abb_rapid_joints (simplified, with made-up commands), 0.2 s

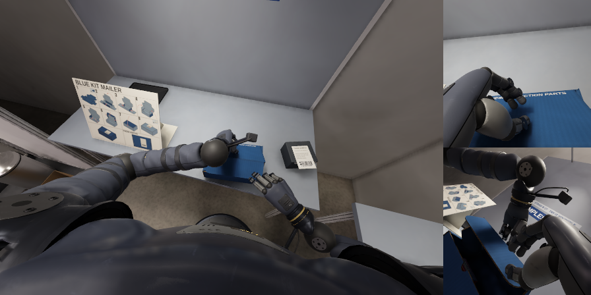R joints -16 63 -51 135 -115 -25 123, 299 -79 170, 64 51 -57, 23 58 78, 18, tips 15 30 124, 24 64 125, 6 63 125, -10 40 66, -22 39 59. L joints 36 25 -68 128 4 -97 101, 428 6 161, 14 -38 -91, -94 -34 0, 17, tips 16 -31 125, 24 -63 126, 6 -64 125, -10 -40 66, -21 -39 60. Torso joints 753. Base. Camera 118 10 668, 51 8 -86, 16 -99 0
T_ROB_R: MoveAbsJ [-16.0,63.1,-51.1,134.5,-114.9,-24.9,122.6], v10, fine, tool0;
T_ROB_R: g_MoveTo 18.4;
T_ROB_R: Set_thumb [14.6,30.1,123.9];
T_ROB_R: Set_index [23.8,63.5,125.2];
T_ROB_R: Set_middle [5.9,63.4,125.2];
T_ROB_R: Set_ring [-9.7,40.3,65.7];
T_ROB_R: Set_little [-21.5,39.3,59.5];
T_ROB_L: MoveAbsJ [35.6,25.1,-67.9,128.5,4.4,-96.8,101.2], v10, fine, tool0;
T_ROB_L: g_MoveTo 17.2;
T_ROB_L: Set_thumb [16.1,-31.1,124.7];
T_ROB_L: Set_index [23.9,-63.0,125.8];
T_ROB_L: Set_middle [6.2,-63.6,124.9];
T_ROB_L: Set_ring [-10.0,-40.0,66.1];
T_ROB_L: Set_little [-21.4,-38.8,60.0];
Set_torso [752.6];
Set_base [0.0,0.0,0.0];

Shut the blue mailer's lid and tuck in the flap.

T_ROB_R: MoveAbsJ [-18.3,58.2,-45.4,136.8,-107.4,-12.8,107.0], v150, fine, tool0;
T_ROB_R: g_MoveTo 18.0;
T_ROB_R: Set_thumb [14.5,30.2,123.9];
T_ROB_R: Set_index [23.8,63.4,125.2];
T_ROB_R: Set_middle [5.9,62.8,124.4];
T_ROB_R: Set_ring [-9.8,40.4,65.6];
T_ROB_R: Set_little [-21.4,39.2,59.6];
T_ROB_L: MoveAbsJ [35.5,25.3,-68.0,128.5,4.2,-96.6,101.2], v20, fine, tool0;
T_ROB_L: g_MoveTo 20.0;
T_ROB_L: Set_thumb [12.2,-28.1,124.6];
T_ROB_L: Set_index [24.0,-62.9,125.8];
T_ROB_L: Set_middle [6.2,-63.7,124.9];
T_ROB_L: Set_ring [-10.0,-40.1,65.7];
T_ROB_L: Set_little [-20.6,-38.4,59.3];
